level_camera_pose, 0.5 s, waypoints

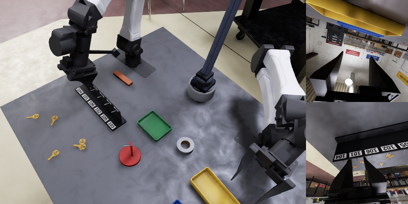R -223 711 632, -26 94 -23, 66 0 -75, 33. L 244 681 245, -76 25 -60, 63 7 -77, 75. Camera 789, 1 79 61, 100 -1 0
R444678408474594477566500425033 L561670311424525440563507423075

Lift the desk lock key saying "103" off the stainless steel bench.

R443668401473595482553499416033
